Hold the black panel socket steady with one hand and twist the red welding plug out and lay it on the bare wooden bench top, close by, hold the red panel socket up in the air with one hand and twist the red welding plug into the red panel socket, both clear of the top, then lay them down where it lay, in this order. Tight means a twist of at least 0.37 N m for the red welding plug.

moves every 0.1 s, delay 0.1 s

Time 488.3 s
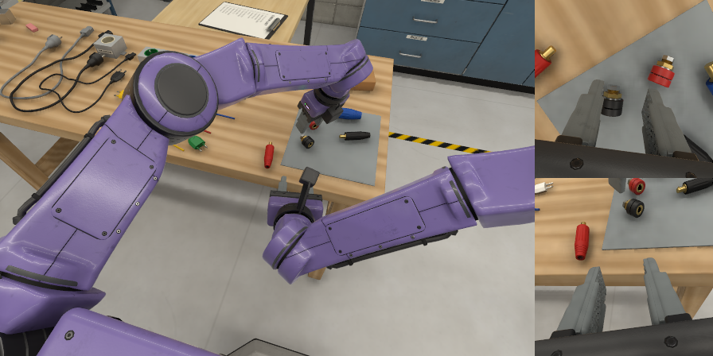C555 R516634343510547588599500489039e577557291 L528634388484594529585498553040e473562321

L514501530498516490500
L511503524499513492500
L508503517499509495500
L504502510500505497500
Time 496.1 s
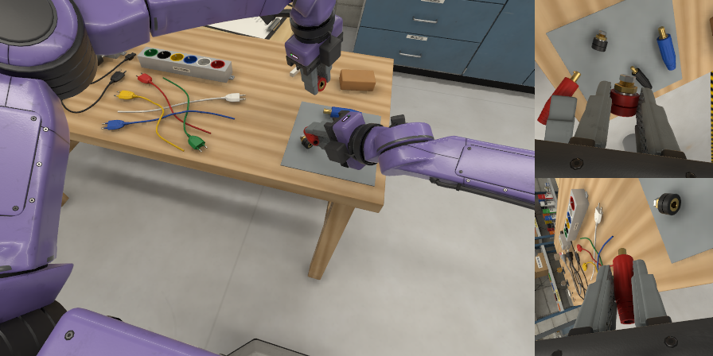C555 R527615361444550566536586464020e616563269 L527599379521595521569470566027e446543321

R528474493489503539500e492440481
R531472495489503538500
R534472493488503539500
R532473492487501540500
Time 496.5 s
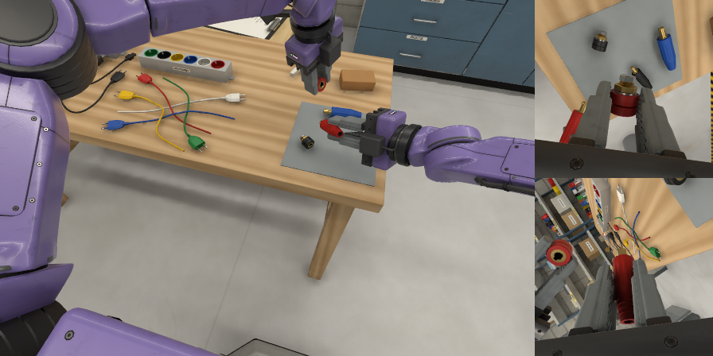C555 R535608359430533563501589455020e615550264 L527599379521595521569470566027e446543321

R528476492486501542500
R520477498486501543500
R510478507486501543500
R498480517487501540500e502529515
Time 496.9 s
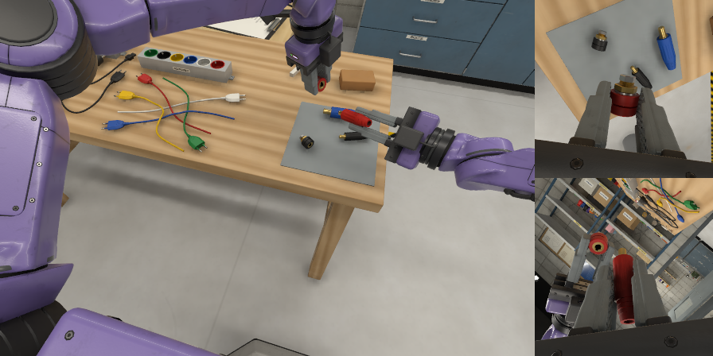C555 R543601358422509561463573443020e616549261 L527599379521595522569470566027e446543321

R487485524489501536500e494529524
R481490525491501530500
R481494522493501524500
R485496516495501516500
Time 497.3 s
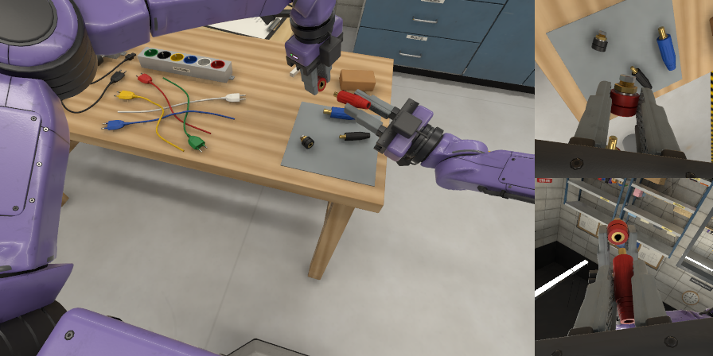C555 R540596364423486562439546435020e615557267 L527599379521595522569470566027e446543320

R490498509497501509500
R495499504
hold
hold
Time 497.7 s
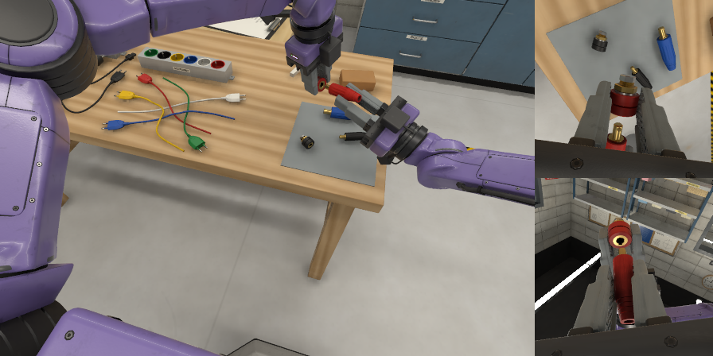C555 R537595368425480563434537434020e613561271 L527599379521595521569470566027e446543321

hold
R499500501501500499500
R498501502503500497500
R497501504504500495500
R496501505503500495500
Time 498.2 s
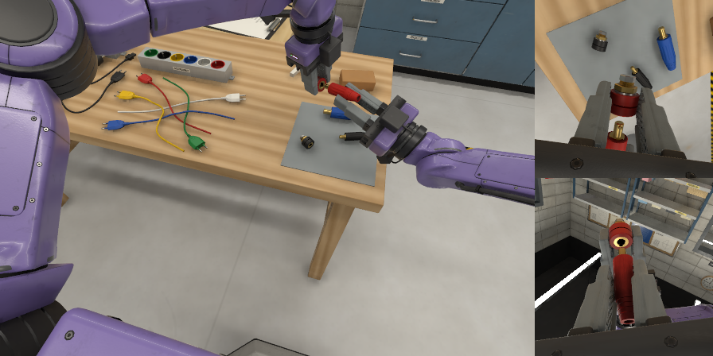C555 R536595368425480563435539435020e612561272 L527599379521595522569470566027e446543321

R495501505502500496500
R495501505
R496502505
R496502506
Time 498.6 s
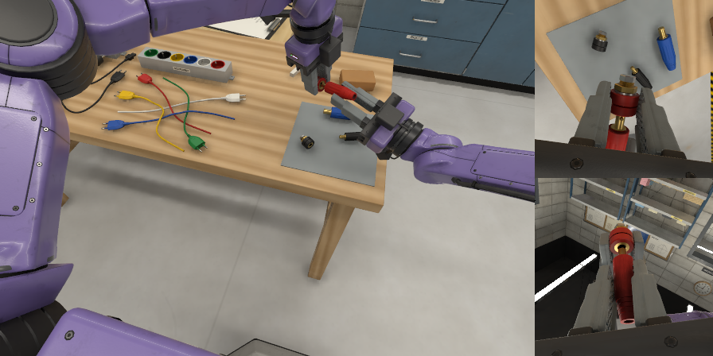C555 R535596370424482563437543436020e611560273 L527599379521595521569470566027e446543321

R495502506
R495501506
R496500504
hold
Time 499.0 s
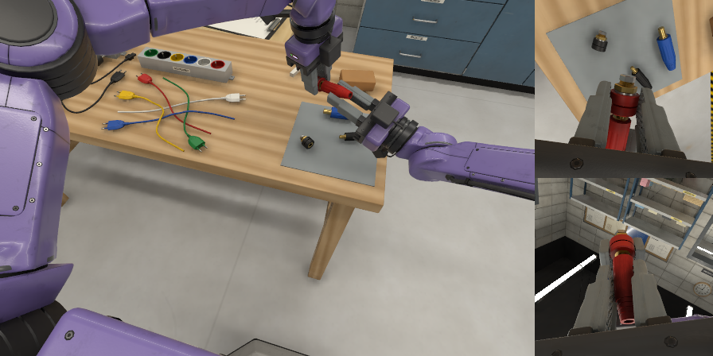C555 R533597372424482563437543436020e609561275 L527599379521595522569470566027e446543320

R499500501
hold
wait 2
R499500501
R498500501
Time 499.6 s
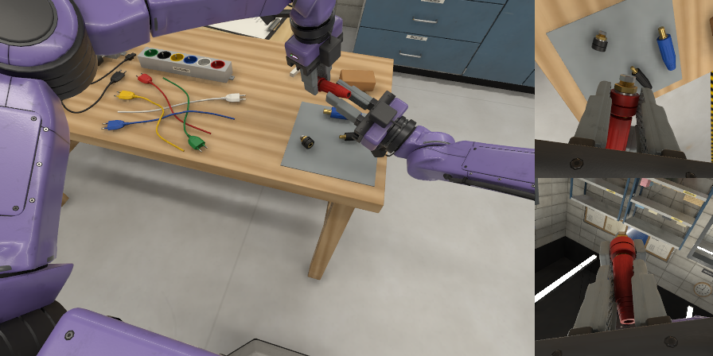C555 R533597372424482563437543436020e609561275 L527599379521595521569470566027e446543320

R498500502
R498500502
R498500502499500502500
R498500501496502505500
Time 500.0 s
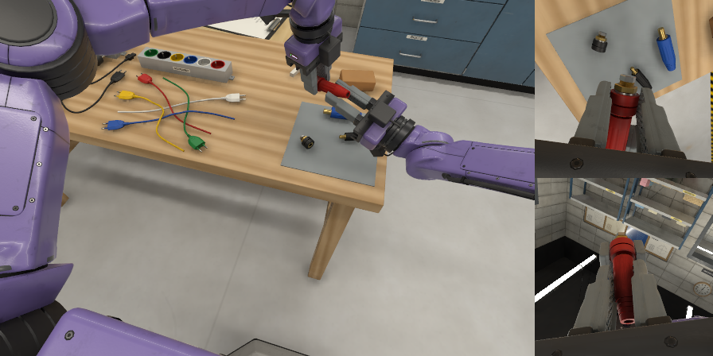C555 R533597373424482563437543436020e608562276 L527599379521595522569470566027e446543321

R498499501488505514500
R498499500479508525500
R498499500468512539500
R498499500460515549500e507511496
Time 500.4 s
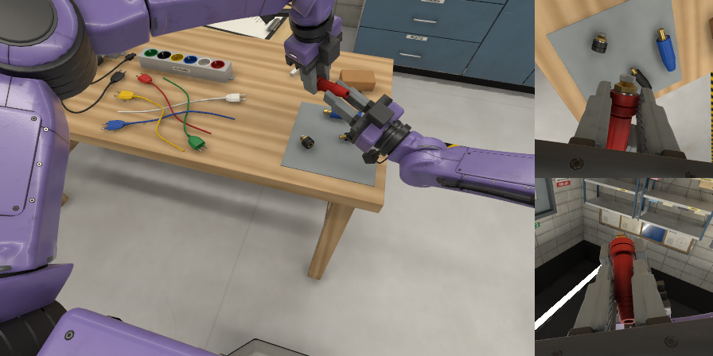C555 R532597373431479569428523435020e609563276 L527599380521595522569470566027e446543321

R499499499455518556500
R499499499453518557500
R499499499459516551500
R499499499468512541500
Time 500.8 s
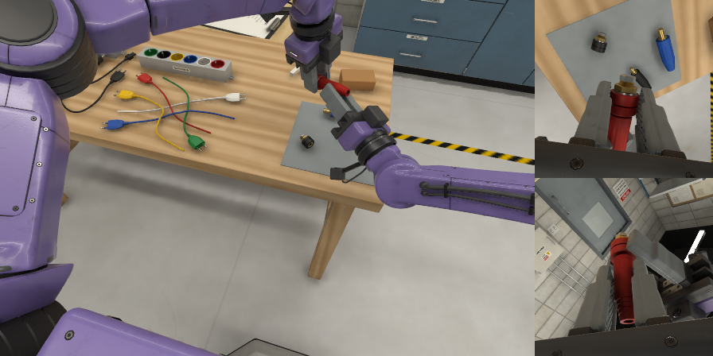C555 R532596372458485590425450457020e611564275 L527598380521595522569470566027e446543320

R500500500480508526500
hold
hold
hold
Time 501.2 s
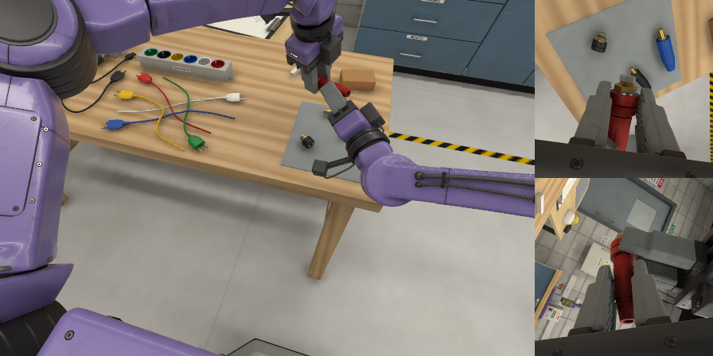C555 R532596372469496595440423477020e610562275 L527599379521595522569470566027e446543320

hold
R500499501500500501500
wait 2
R500499500493503509500
R500498500485506520500
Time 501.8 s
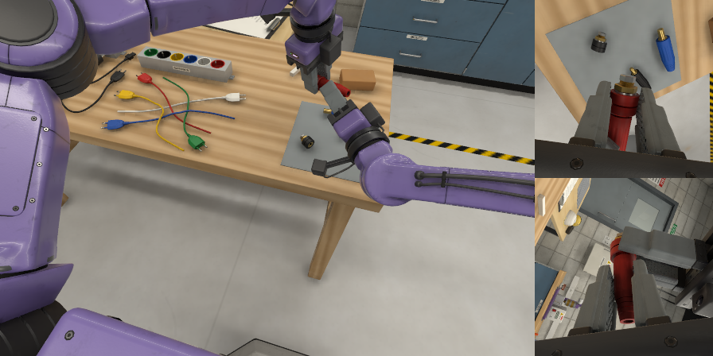C555 R532596372470496595441422478020e610562275 L527599380521595522569470566027e446543320

R500497500473511534500e499493499
R500497501464514545500
R501497501458517553500
R501498501456518556500
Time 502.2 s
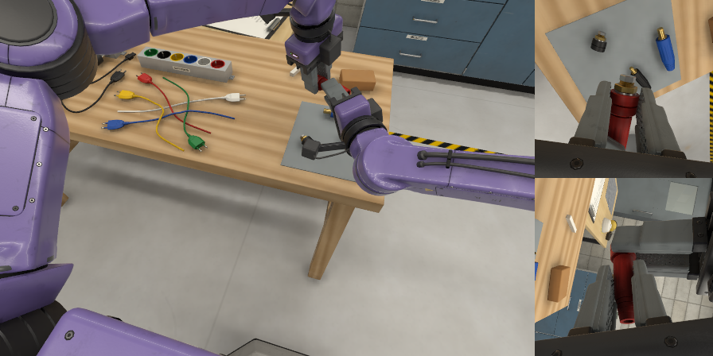C555 R532596372479516596471405510020e609560275 L527599380521595522569470566027e446543320

R501498500458518554500e502499498
R501498500462516548500
R500497500473512535500
hold
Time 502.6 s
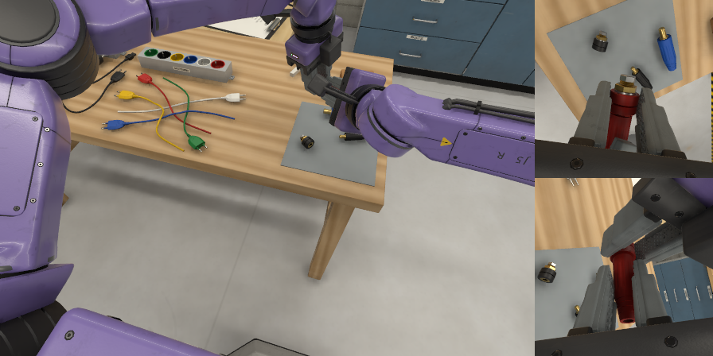C555 R532596372478546586527418551021e610558274 L527599379521596521569471566028e447543321

hold
hold
hold
hold
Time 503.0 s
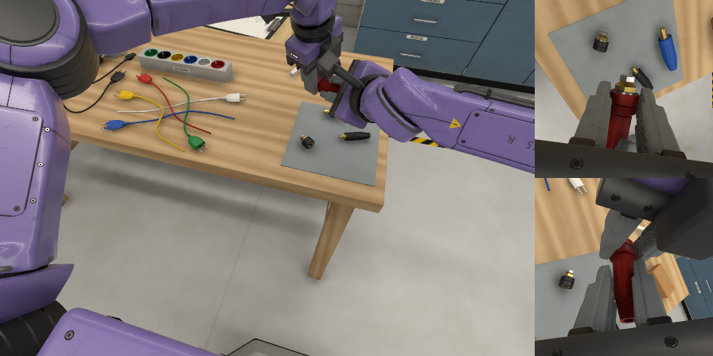C555 R532595372476551583538427556020e610559274 L527599379520596521569471566027e447543320

R500499500500500501510
hold
hold
hold
R500501500501500499500
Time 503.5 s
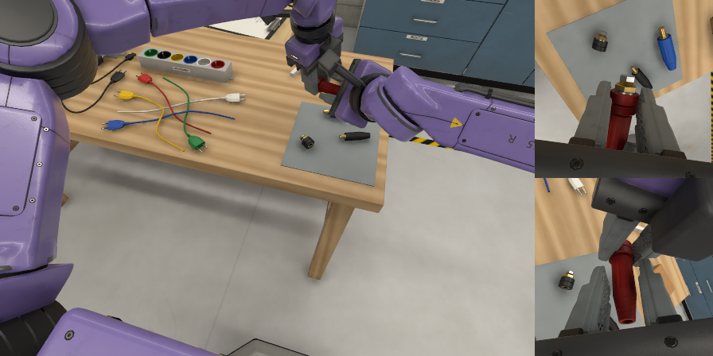C555 R532595372476551583539427556030e610559274 L527599379521595521569470566027e446543321

R500501499509497489500
R500502499518493477500
R500502499530488463500
R500501499538485453500e498502502
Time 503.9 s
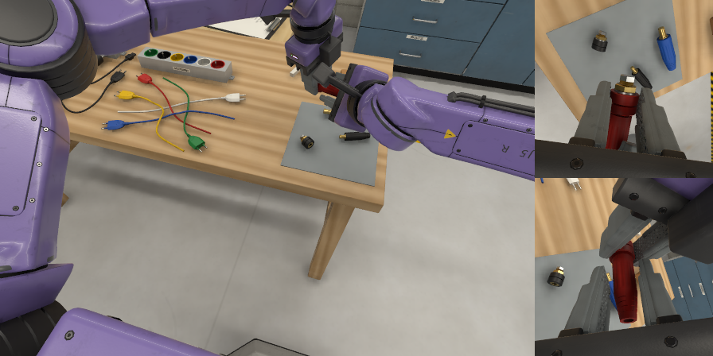C555 R532596372479545587526417549030e610558274 L527599379521595521569470566027e446543320

R499501499543483448500
R498501498543483448500
R498501498537485455500
R498501498530488465500
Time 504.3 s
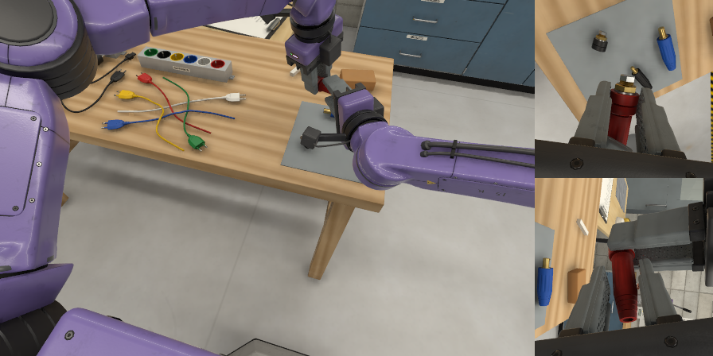C555 R532596372478511597464407502030e609559274 L527599379521595522569470566027e446543320

R499501498519492478500
R500501499510496488469
hold
R500500500
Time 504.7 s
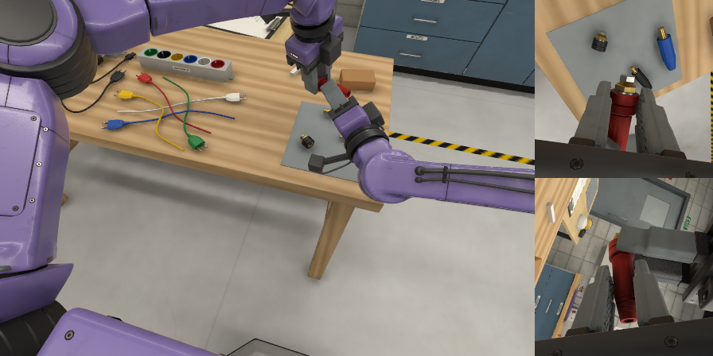C555 R532596372472500596447416485021e609561275 L527599379521595522569470566027e446543320

hold
hold
hold
R500499500488505516500
R500498500474510532500e499494499
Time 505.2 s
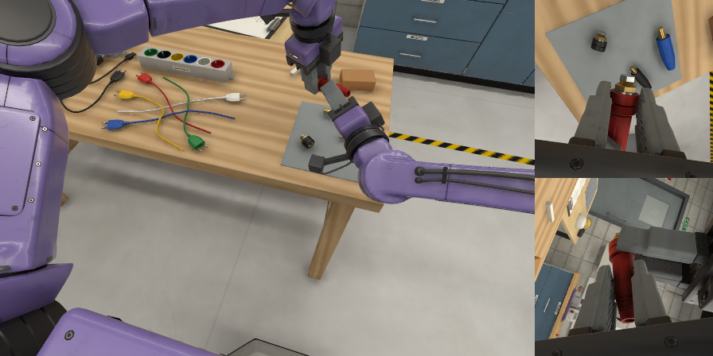C555 R532596372472500596447417485020e609561275 L527599379521595522569469566027e446543320

R500497501461516548500
R499496500455518556500
R499497500454519558500
R499497500458517554500e504501497
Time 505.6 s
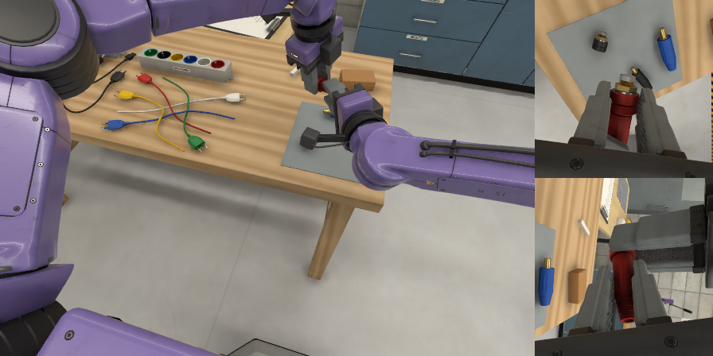C555 R532596372481524595484403521020e609558274 L527599379520595522569470566028e447543320

R499496500470512540500
hold
R499497499493503511500
hold
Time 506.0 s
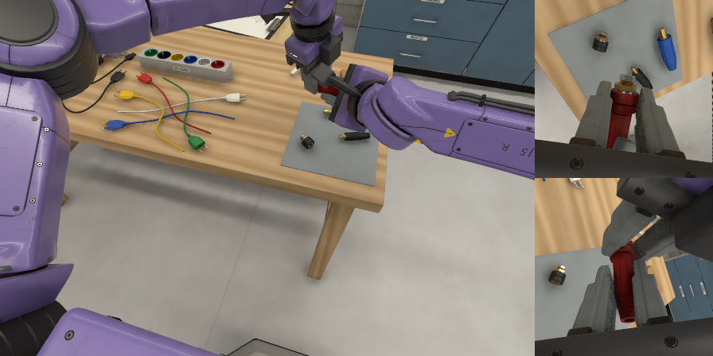C555 R532596372477549584532422554021e610558274 L527599379521596521569471566027e446543320

hold
R499498500
hold
L500500500500500500500
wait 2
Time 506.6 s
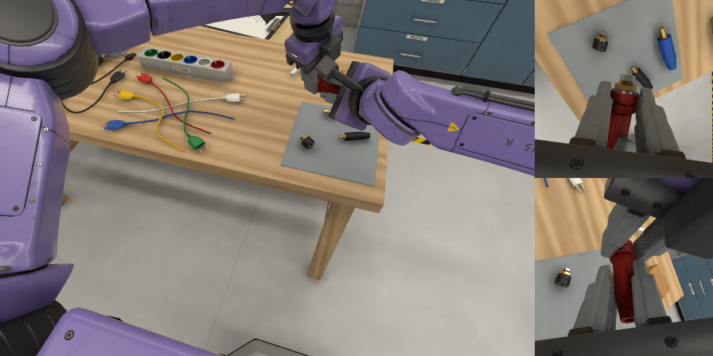C555 R532596372477550584535424555020e610558274 L527599379521596521569471566027e446543320

hold
L500501499500500500515
hold
L500500500
hold
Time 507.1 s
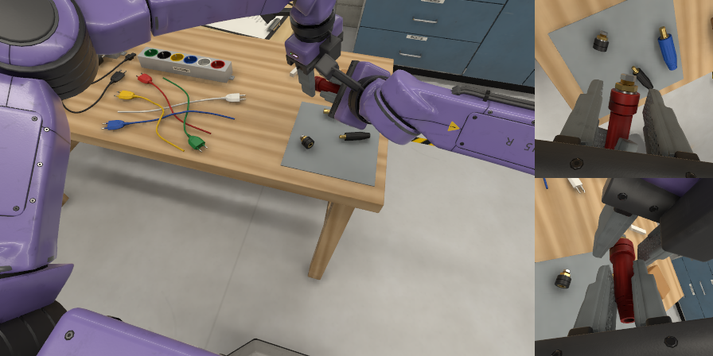C555 R532595372477549584536424555020e610558274 L527599379520596521570471566042e447543320

hold
R501507499 L496498504
R502515498 L490496509501500499500
R504526500500501503500 L478492511
R505532505499503507500 L465488510
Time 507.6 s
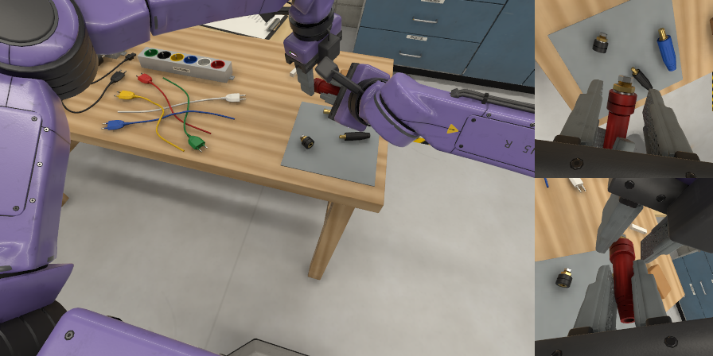C555 R532597372477549584536424555020e610559274 L526598380521596521570471566042e446543321

R505534511497506514500 L453485504
R504531517495509522500 L445484498
R503529522494512528500 L443485493
R504528526494513531500 L445486492
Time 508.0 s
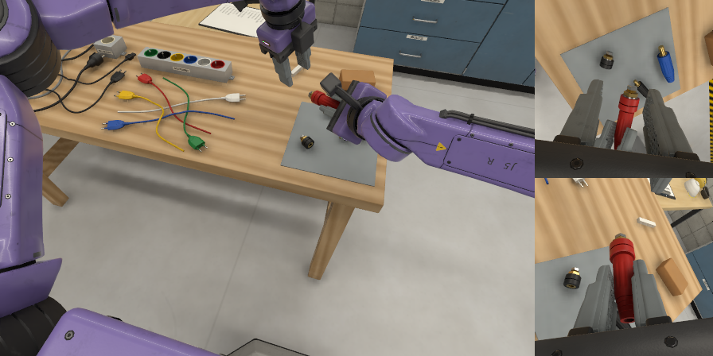C555 R533607374475549584547431555020e611567275 L514594382521595522569469565042e435541319

R505529528494514531500 L452488492
R505529529493514532500 L459489493
R505529529493513532500 L468491494
R505529529493513532500 L475494495
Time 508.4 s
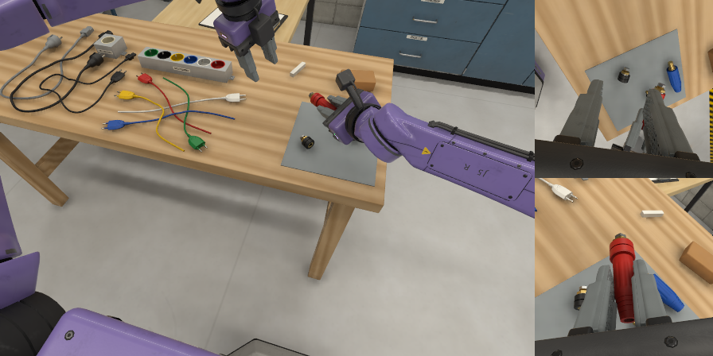C555 R535616383471546584574455550020e609580277 L498590380522595522569469565042e421540315

R505529526493513531500 L484496497
R504529522494513530500 L491498498
R503534518496510522500
R502541514498506514500
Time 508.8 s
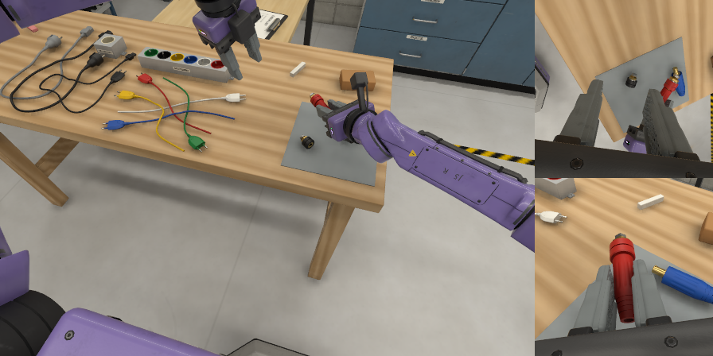C555 R536625392468542585590488541020e605592279 L491589379522595522569469565042e416539312

R502543509
R501540504
R500532501
R500524500
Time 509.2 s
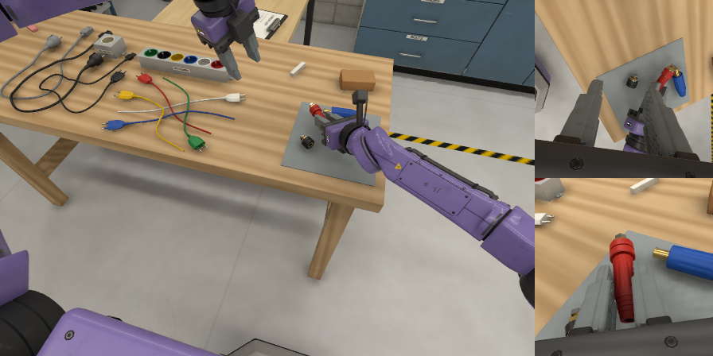C555 R536638395467540586593500536020e600602279 L491589379521595522569470565042e416539312

R500514500
hold
hold
hold
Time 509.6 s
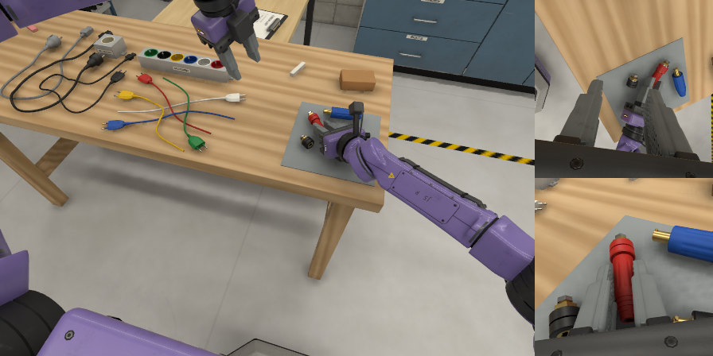C555 R537644395467540586593500536020e598606278 L491589379521595522569470565042e416539312

R500501499499500500510
R500501500499500499509
R500500500
R500500500500500500500
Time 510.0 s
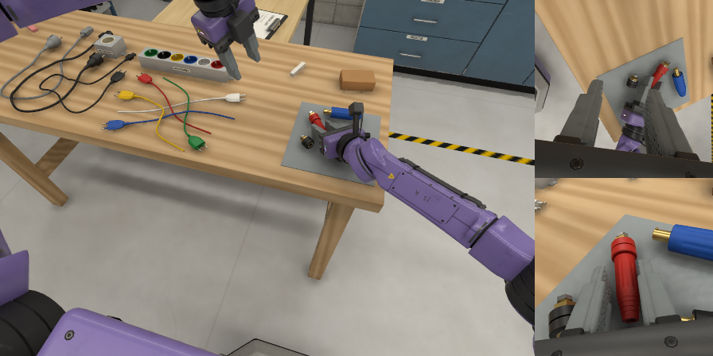C555 R537644395467540586593500536029e598606278 L491589379521595522569470565042e416539312

R500497500
R500490500
R500479499e506492500
R500467498
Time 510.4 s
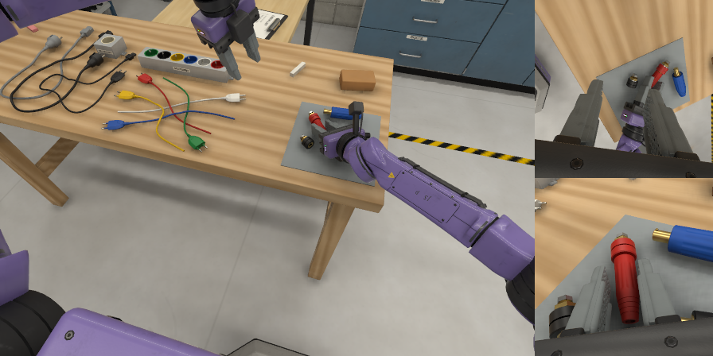C555 R537644395467540586593500536029e598605279 L491589379521595522569470565042e416539312

R501457493500500500508
R502451484
R504451474500500500507
R504455468
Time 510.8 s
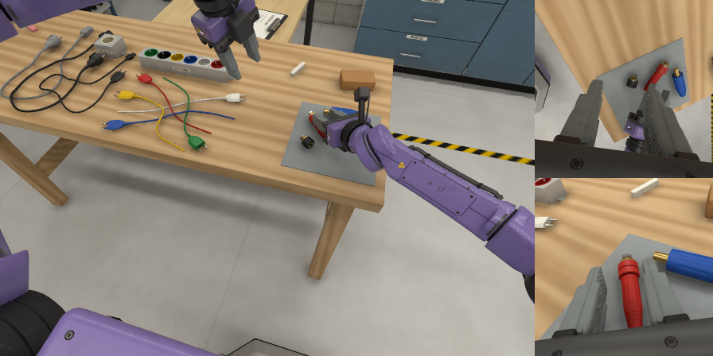C555 R537632394467540586593500536037e603600278 L491589379521595522569470565042e416539312

R505461467500500500505
R504468470
R503473474
R502480480
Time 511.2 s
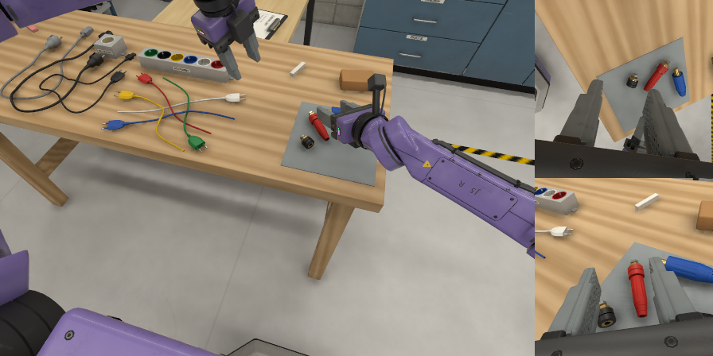C555 R538619384468540586593499536049e611594273 L491589379521595522569470565042e416539312

R501485485
hold
R500496496500500500503
hold
